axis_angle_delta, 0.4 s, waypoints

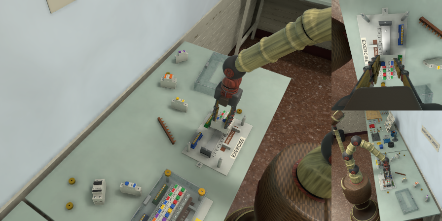R 420 -135 114, 1 0 -100, 98 -20 1, 43. Base. Camera 390 632 975, 23 -63 -74, -94 -34 0

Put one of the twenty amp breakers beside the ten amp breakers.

position: -0.4 -0.6 -1.8; gripper: 3.3
base: 0.0 0.0 0.0
